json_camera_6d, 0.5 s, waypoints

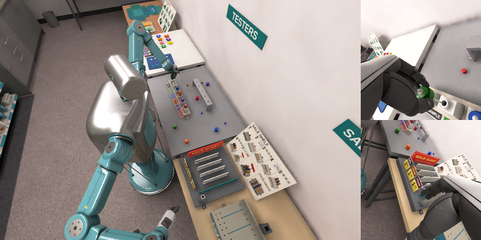R -55 478 797, 2 56 83, 54 -70 47, 96, tips 15 -12 123, 21 106 124, 4 106 125. L -51 -370 1401, 1 53 84, -25 82 -51, 20, tips 15 -28 125, 24 -62 126, 6 -62 124. Base. Camera 1114, -2 -56 -83
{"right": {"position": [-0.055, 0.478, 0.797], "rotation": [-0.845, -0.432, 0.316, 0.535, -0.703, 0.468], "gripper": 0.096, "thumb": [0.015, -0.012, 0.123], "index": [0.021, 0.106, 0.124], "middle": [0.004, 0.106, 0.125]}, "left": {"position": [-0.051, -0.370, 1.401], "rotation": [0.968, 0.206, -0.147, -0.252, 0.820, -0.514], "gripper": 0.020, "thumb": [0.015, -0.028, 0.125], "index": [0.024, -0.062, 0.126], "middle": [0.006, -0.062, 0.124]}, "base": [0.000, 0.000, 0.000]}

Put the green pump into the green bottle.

{"right": {"position": [-0.055, 0.478, 0.797], "rotation": [-0.844, -0.434, 0.316, 0.536, -0.703, 0.467], "gripper": 0.096, "thumb": [0.015, -0.012, 0.123], "index": [0.021, 0.106, 0.124], "middle": [0.004, 0.106, 0.125]}, "left": {"position": [-0.049, -0.343, 1.440], "rotation": [0.965, 0.208, -0.156, -0.260, 0.821, -0.509], "gripper": 0.005, "thumb": [0.017, -0.043, 0.121], "index": [0.022, -0.053, 0.123], "middle": [0.006, -0.057, 0.123]}, "base": [0.000, 0.000, 0.000]}
